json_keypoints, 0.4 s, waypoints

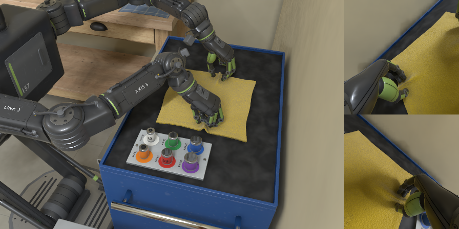R 620 66 977, 0 1 -100, 100 9 0, 21, tips 15 29 125, 24 65 125, 6 65 125, -10 40 67, -22 39 60. L 607 297 977, 0 0 -100, -100 3 0, 21, tips 15 -29 125, 24 -65 125, 7 -65 125, -10 -40 66, -22 -39 59. Base. Camera 750 -621 1674, -23 68 -70, 95 32 0
{"right": {"points": [620.0, 65.2, 1096.9, 599.5, 64.0, 976.9, 640.1, 67.9, 976.9], "thumb": [15.2, 28.9, 124.7], "index": [23.7, 64.9, 125.3], "middle": [6.0, 64.7, 124.8], "ring": [-10.0, 39.8, 66.5], "little": [-21.5, 39.2, 60.0]}, "left": {"points": [607.5, 296.2, 1096.9, 587.0, 297.0, 976.9, 627.7, 296.0, 976.8], "thumb": [14.5, -28.9, 124.6], "index": [24.1, -64.6, 125.1], "middle": [6.7, -64.6, 124.8], "ring": [-9.7, -40.1, 65.7], "little": [-21.6, -39.2, 59.4]}, "base": [0.0, 0.0, 0.000]}

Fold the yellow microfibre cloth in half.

{"right": {"points": [620.2, 65.3, 1095.1, 606.9, 64.7, 975.1, 632.5, 67.1, 975.0], "thumb": [15.3, 37.5, 124.8], "index": [23.7, 56.8, 125.4], "middle": [6.0, 57.1, 125.1], "ring": [-10.0, 39.9, 66.1], "little": [-21.3, 39.2, 60.1]}, "left": {"points": [607.8, 296.6, 1094.4, 594.4, 297.3, 974.5, 619.7, 296.7, 974.3], "thumb": [14.5, -36.6, 124.7], "index": [24.1, -55.3, 126.1], "middle": [6.7, -56.2, 125.6], "ring": [-9.8, -40.0, 65.4], "little": [-21.4, -39.3, 59.4]}, "base": [0.0, 0.1, 0.000]}
